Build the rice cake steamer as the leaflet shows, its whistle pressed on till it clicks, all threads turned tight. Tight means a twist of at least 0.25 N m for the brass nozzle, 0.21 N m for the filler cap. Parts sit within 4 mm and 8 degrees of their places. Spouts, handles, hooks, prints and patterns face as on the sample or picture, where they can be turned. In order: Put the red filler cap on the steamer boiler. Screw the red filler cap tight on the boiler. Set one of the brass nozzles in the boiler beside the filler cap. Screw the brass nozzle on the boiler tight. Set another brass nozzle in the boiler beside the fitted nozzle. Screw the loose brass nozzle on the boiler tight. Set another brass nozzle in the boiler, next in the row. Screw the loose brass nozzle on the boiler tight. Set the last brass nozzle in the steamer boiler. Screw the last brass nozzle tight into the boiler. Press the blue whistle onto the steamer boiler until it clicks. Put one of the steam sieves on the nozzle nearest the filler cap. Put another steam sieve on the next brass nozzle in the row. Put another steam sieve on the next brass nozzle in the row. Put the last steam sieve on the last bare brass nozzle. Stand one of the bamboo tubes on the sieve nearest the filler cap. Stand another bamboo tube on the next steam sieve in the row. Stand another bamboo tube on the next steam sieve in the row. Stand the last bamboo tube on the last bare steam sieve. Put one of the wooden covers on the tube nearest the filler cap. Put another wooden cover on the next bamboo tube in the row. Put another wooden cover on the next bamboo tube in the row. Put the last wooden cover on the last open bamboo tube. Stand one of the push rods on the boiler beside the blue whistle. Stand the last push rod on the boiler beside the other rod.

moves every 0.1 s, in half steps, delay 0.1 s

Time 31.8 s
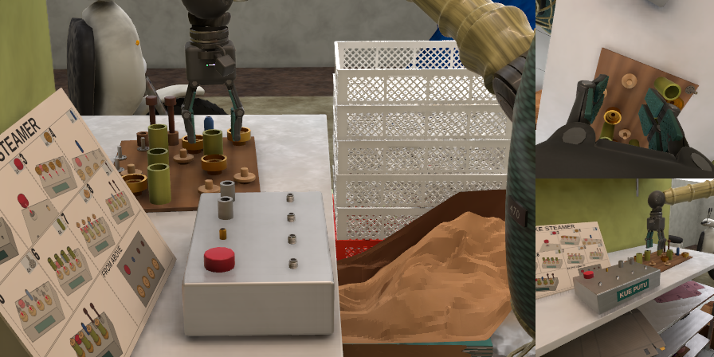C521 R475618618500600499401500485062e554548708

R493526606502484502500e547570554
R494524581502490502500e536556540
R494520554e523536524
R496516529504498499500e508518511
R500510510
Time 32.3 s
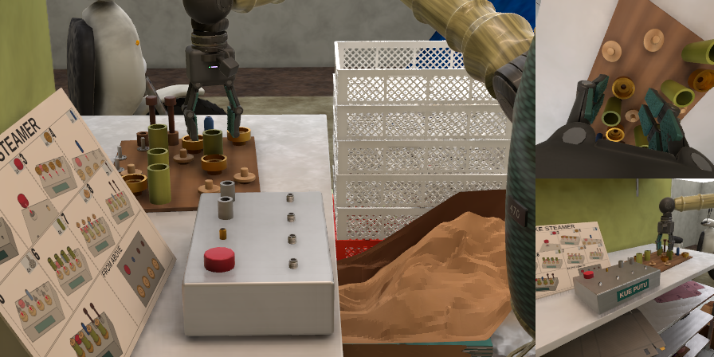C521 R474625637500600500403500476062e563562718

R500504500
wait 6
R502498498
hold
hold
R500500498
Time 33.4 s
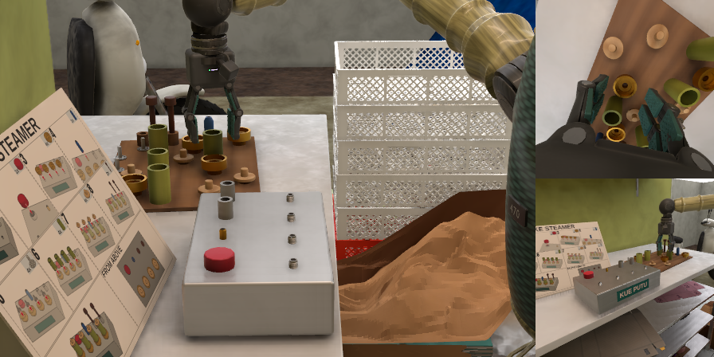C521 R474625637500600500403500476062e563562717

R500508498
R500520498
R500534498
R500542500
R502544500
